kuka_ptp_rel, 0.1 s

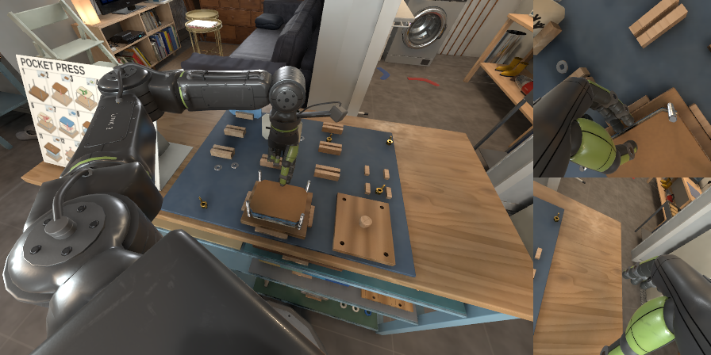R joints 114 44 -76 110 83 -97 64, 457 -158 296, 0 0 -100, 100 0 0, 96, tips 15 -12 123, 21 106 124, 4 106 125, -13 107 122, -28 104 102. L joints 89 58 -86 116 91 -93 81, 375 217 68, -55 -24 -80, -73 -32 60, 16, tips 15 -31 124, 24 -63 125, 6 -62 125, -10 -42 65, -21 -39 59. Torso joints 317. Base. Head 38 50. Camera 83 47 481, 50 39 -77, 61 -79 0

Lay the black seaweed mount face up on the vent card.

L: PTP_REL {A1 0.13, A2 -0.04, A3 0.05, A4 0.12, A5 -0.10, A6 -0.13, A7 0.16}
L: GRIP(17.0)
L: SET_thumb({thumb_x 0.0, thumb_y 1.1, thumb_z 0.0})
L: SET_index({index_x 0.0, index_y -0.9, index_z 0.0})
L: SET_middle({middle_x 0.0, middle_y -0.9, middle_z 0.0})
